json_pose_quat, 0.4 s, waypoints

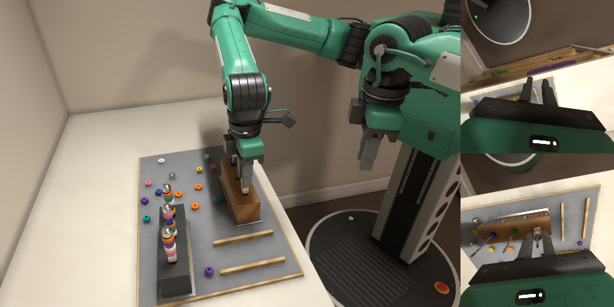R 587 -92 128, 1 0 -100, 31 95 0, 20. L 454 104 240, 1 -1 -100, 71 71 0, 20. Camera 906 372 587, -42 -70 -57, -84 54 -3
{"right": {"position": [0.587, -0.092, 0.128], "rotation": [0.004, 0.159, 0.987, 0.002], "gripper": 0.020}, "left": {"position": [0.454, 0.104, 0.240], "rotation": [0.005, 0.383, 0.924, -0.002], "gripper": 0.020}}

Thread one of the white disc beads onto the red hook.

{"right": {"position": [0.587, -0.093, 0.127], "rotation": [0.001, 0.159, 0.987, 0.003], "gripper": 0.034}, "left": {"rotation": [0.006, 0.383, 0.924, -0.001]}}
